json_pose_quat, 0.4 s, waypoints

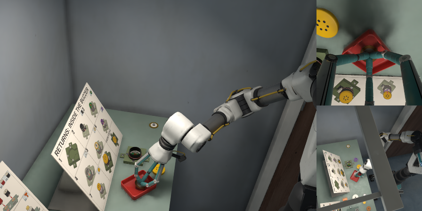R 539 -29 830, 34 11 -93, 18 97 18, 0, tips 0 -6 198, 6 4 198, -5 3 198. Base. Camera 307 753 1749, 20 -80 -57, -95 -30 8
{"arm": {"position": [0.539, -0.029, 0.830], "rotation": [0.167, 0.104, 0.978, 0.075], "gripper": 0.000, "thumb": [0.000, -0.006, 0.198], "index": [0.006, 0.004, 0.198], "middle": [-0.005, 0.003, 0.198]}, "base": [0.000, 0.000, 0.000]}

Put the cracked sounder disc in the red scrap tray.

{"arm": {"position": [0.540, -0.029, 0.849], "gripper": 0.003, "thumb": [0.000, -0.012, 0.199], "index": [0.009, 0.005, 0.198], "middle": [-0.010, 0.005, 0.199]}}
